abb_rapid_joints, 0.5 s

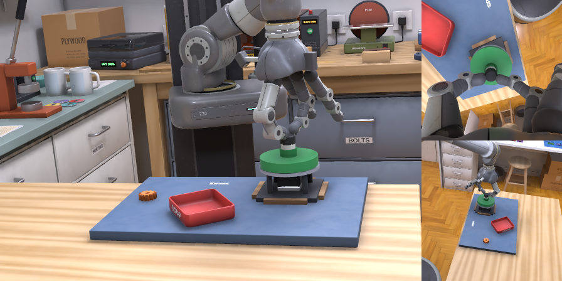R joints -60 56 -82 95 27 97 166, 612 96 129, 0 0 -100, -70 71 0, 19, tips 0 -24 158, 30 124 157, 0 18 160, -30 124 157. Torso joints 697. Camera 1838 -117 445, -97 6 -25, 8 99 -8
MoveAbsJ [-60.1,55.9,-82.4,94.9,26.8,96.9,166.2], vmax, fine, tool0;
g_MoveTo 19.0;
Set_thumb [0.0,-23.8,157.8];
Set_index [30.3,124.2,157.3];
Set_middle [0.0,18.5,160.0];
Set_ring [-30.3,124.2,157.4];
Set_torso [697.1];

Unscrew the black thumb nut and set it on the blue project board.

MoveAbsJ [-59.1,51.3,-77.7,95.1,24.1,92.2,145.2], vmax, fine, tool0;
g_MoveTo 3.0;
Set_thumb [0.0,-3.3,146.8];
Set_index [30.3,109.9,168.6];
Set_middle [0.0,-11.5,140.8];
Set_ring [-30.3,109.9,168.6];
